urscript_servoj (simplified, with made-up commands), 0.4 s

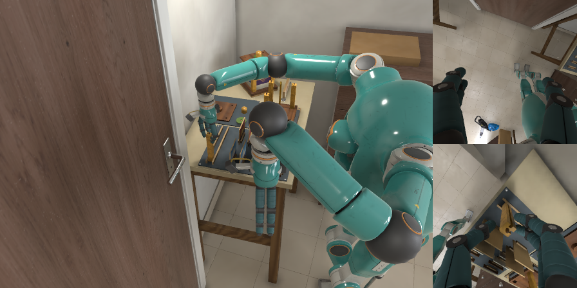R joints 82 46 -56 70 -102 95 -83, 586 -213 129, 0 0 -100, 52 -85 0, 30, tips 0 -24 145, 12 23 147, -12 23 147. L joints 110 90 -61 98 -65 115 -49, 398 351 417, 0 -1 -100, 0 -100 1, 126, tips 0 75 145, 12 -74 147, -12 -74 147. Torso joints 466. Base. Camera 430 937 1111, 9 -74 -66, -100 -7 -5
right: servoj([1.4362, 0.8080, -0.9751, 1.2171, -1.7765, 1.6580, -1.4514])
right: rq_move(193)
right: set_thumb([0.000, -0.024, 0.145])
right: set_index([0.012, 0.023, 0.147])
right: set_middle([-0.012, 0.023, 0.147])
left: servoj([1.9256, 1.5694, -1.0715, 1.7175, -1.1362, 2.0070, -0.8543])
left: rq_move(0)
left: set_thumb([0.000, 0.075, 0.145])
left: set_index([0.012, -0.074, 0.147])
left: set_middle([-0.012, -0.074, 0.147])
set_torso([0.466])
set_base([0.000, 0.000, 0.0000])

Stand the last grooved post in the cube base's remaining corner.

right: servoj([1.4362, 0.8079, -0.9753, 1.2176, -1.7774, 1.6574, -1.4509])
right: rq_move(238)
right: set_thumb([0.000, -0.013, 0.145])
right: set_index([0.012, 0.011, 0.147])
right: set_middle([-0.012, 0.011, 0.147])
set_base([0.000, 0.000, -0.0001])
